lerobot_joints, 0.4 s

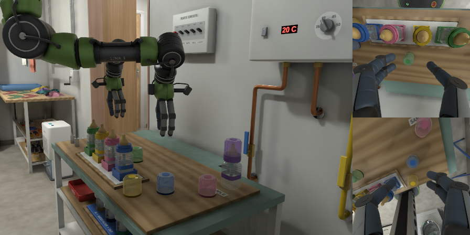R joints 27 3 90 39 -97 86, 463 -342 214, 0 -1 -100, -33 -94 1, 64, tips 0 -41 145, 12 40 146, -12 40 147. L joints -40 13 79 -30 -110 -59, 446 -24 215, 2 -9 -100, 6 99 -8, 65, tips 0 42 146, 12 -41 147, -12 -40 146. Torso joints 829. Base. Camera 11 -1039 400, 57 80 -18, 81 -58 2
{"right_j1.pos": 27.2, "right_j2.pos": 3.1, "right_j3.pos": 89.9, "right_j4.pos": 39.3, "right_j5.pos": -97.2, "right_j6.pos": 85.6, "right_grip.pos": 51, "right_thumb_x.pos": 0.0, "right_thumb_y.pos": -40.8, "right_thumb_z.pos": 145.1, "right_index_x.pos": 11.5, "right_index_y.pos": 40.1, "right_index_z.pos": 146.5, "right_middle_x.pos": -11.5, "right_middle_y.pos": 40.0, "right_middle_z.pos": 146.6, "left_j1.pos": -39.7, "left_j2.pos": 12.5, "left_j3.pos": 78.9, "left_j4.pos": -30.5, "left_j5.pos": -110.0, "left_j6.pos": -58.7, "left_grip.pos": 52, "left_thumb_x.pos": 0.0, "left_thumb_y.pos": 41.9, "left_thumb_z.pos": 145.7, "left_index_x.pos": 11.5, "left_index_y.pos": -40.5, "left_index_z.pos": 146.6, "left_middle_x.pos": -11.5, "left_middle_y.pos": -40.1, "left_middle_z.pos": 146.3, "t1.pos": 829.2, "forward.pos": 0.0, "left.pos": 0.0, "turn_left.pos": 0.0}

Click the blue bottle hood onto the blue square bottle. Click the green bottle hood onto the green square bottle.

{"right_j1.pos": 28.4, "right_j2.pos": 5.7, "right_j3.pos": 85.3, "right_j4.pos": 39.2, "right_j5.pos": -100.0, "right_j6.pos": 79.2, "right_grip.pos": 51, "right_thumb_x.pos": 0.0, "right_thumb_y.pos": -41.1, "right_thumb_z.pos": 145.1, "right_index_x.pos": 11.5, "right_index_y.pos": 40.5, "right_index_z.pos": 146.5, "right_middle_x.pos": -11.5, "right_middle_y.pos": 40.4, "right_middle_z.pos": 146.6, "left_j1.pos": -33.4, "left_j2.pos": 22.4, "left_j3.pos": 65.1, "left_j4.pos": -3.0, "left_j5.pos": -113.2, "left_j6.pos": -4.9, "left_grip.pos": 52, "left_thumb_x.pos": 0.0, "left_thumb_y.pos": 41.5, "left_thumb_z.pos": 145.3, "left_index_x.pos": 11.5, "left_index_y.pos": -41.1, "left_index_z.pos": 146.7, "left_middle_x.pos": -11.5, "left_middle_y.pos": -40.5, "left_middle_z.pos": 146.4, "t1.pos": 829.2, "forward.pos": 0.0, "left.pos": 0.0, "turn_left.pos": 0.0}
